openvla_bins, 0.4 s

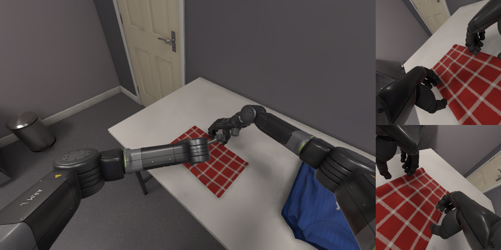R 138 69 793, -4 74 67, -80 -42 42, 42, tips 14 18 124, 21 75 125, 4 75 125, -12 76 122, -28 78 110. L 2 138 723, 5 68 73, 48 62 -62, 42, tips 15 -19 125, 21 -75 125, 4 -76 125, -12 -76 122, -28 -77 110. Base. Head -3 45. Camera 1485, 0 -71 -71

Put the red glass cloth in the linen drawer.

125 131 130 127 120 121 111 128 128 128 128 128 128 128 128 128 128 128 128 128 128 128 140 136 126 128 123 121 111 128 128 128 128 128 128 128 128 128 128 128 128 128 128 128 128 128 128 128 128
